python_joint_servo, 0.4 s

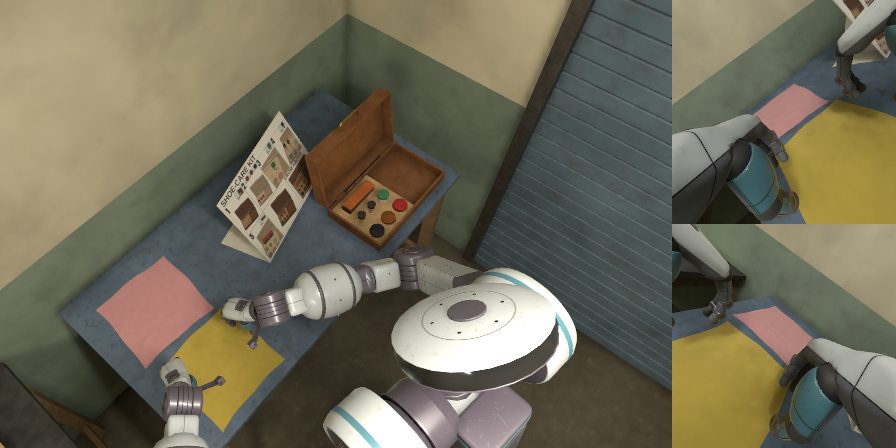R joints 51 13 -68 104 15 -83 52, 576 182 87, -1 0 -100, 94 34 -1, 47, tips 21 24 153, 30 92 155, 6 92 155. L joints 9 67 -19 119 36 -54 41, 541 404 86, 0 0 -100, -100 3 0, 50, tips 21 -23 153, 30 -93 155, 5 -93 155. Torso joints 554. Base. Camera -38 343 1608, 39 -34 -85, -66 -75 0
right.servo_j([0.891, 0.230, -1.179, 1.817, 0.258, -1.447, 0.915])
right.gripper.move(0.047)
right.move_thumb(0.021, 0.024, 0.153)
right.move_index(0.030, 0.092, 0.155)
right.move_middle(0.006, 0.092, 0.155)
left.servo_j([0.150, 1.171, -0.329, 2.079, 0.633, -0.947, 0.722])
left.gripper.move(0.050)
left.move_thumb(0.021, -0.023, 0.153)
left.move_index(0.030, -0.093, 0.155)
left.move_middle(0.005, -0.093, 0.155)
torso.move(0.554)
base.move(0.000, 0.000, 0.000)

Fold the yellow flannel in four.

right.servo_j([0.890, 0.209, -1.187, 1.807, 0.242, -1.445, 0.916])
right.move_thumb(0.021, 0.025, 0.153)
right.move_middle(0.005, 0.093, 0.154)
left.servo_j([0.148, 1.172, -0.328, 2.078, 0.635, -0.944, 0.721])
left.move_thumb(0.022, -0.023, 0.153)
